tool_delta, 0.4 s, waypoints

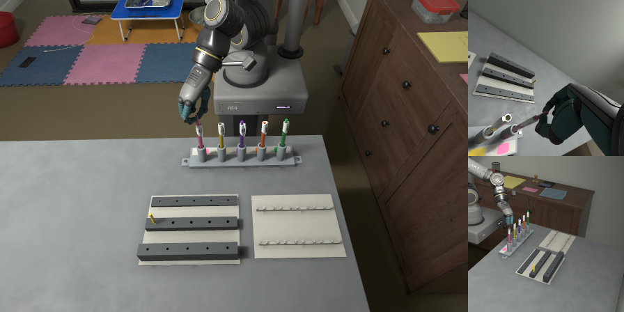R -93 448 454, -7 100 -7, -63 -10 -77, 0, tips 15 31 90, 16 46 91, 5 37 58. Base. Camera 602, -1 79 62, 100 2 0

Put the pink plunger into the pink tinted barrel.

R499498516500500500500t500502499i500498499m500500500 B500500500
